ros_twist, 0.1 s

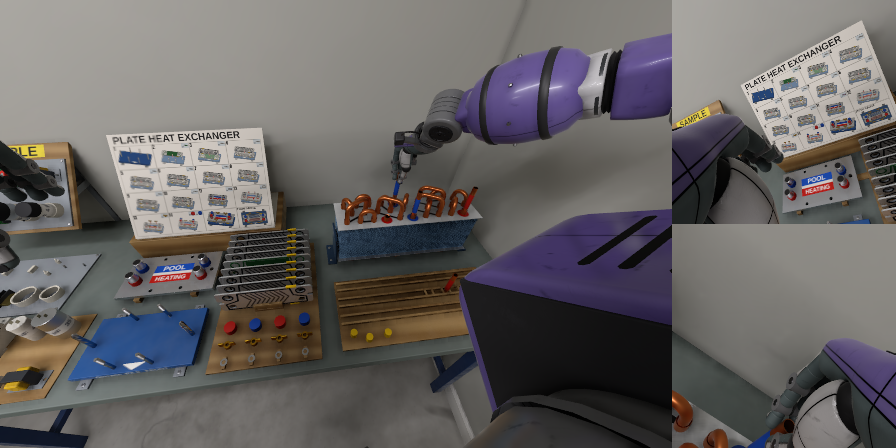R 509 -438 260, 2 -1 -100, 94 -34 2, 4, tips 16 36 124, 24 54 125, 6 55 125, -10 43 56. L 408 167 444, 0 0 -100, -100 0 0, 96, tips 15 12 123, 21 -106 124, 4 -106 125, -13 -107 122. Base. Head -27 44. Camera 103 -37 608, 64 -33 -70, -46 -89 0

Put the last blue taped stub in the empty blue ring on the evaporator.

right_twist: {linear: {x: 0.003, y: 0.000, z: -0.007}, angular: {x: 0.00, y: 0.00, z: 0.00}}
right_gripper: {position: 0.000}
right_thumb: {thumb_x: 0.000, thumb_y: 0.000, thumb_z: 0.000}
right_index: {index_x: 0.000, index_y: 0.000, index_z: 0.000}
right_middle: {middle_x: 0.000, middle_y: 0.000, middle_z: 0.000}
right_ring: {ring_x: 0.000, ring_y: 0.000, ring_z: 0.000}
left_twist: {linear: {x: 0.000, y: 0.000, z: 0.000}, angular: {x: 0.00, y: 0.00, z: 0.00}}
left_gripper: {position: 0.096}
left_thumb: {thumb_x: 0.000, thumb_y: 0.000, thumb_z: 0.000}
left_index: {index_x: 0.000, index_y: 0.000, index_z: 0.000}
left_middle: {middle_x: 0.000, middle_y: 0.000, middle_z: 0.000}
left_ring: {ring_x: 0.000, ring_y: 0.000, ring_z: 0.000}
cmd_vel: {linear: {x: 0.000, y: 0.000}, angular: {z: 0.00}}
head: {pan: 0.00, tilt: 0.00}
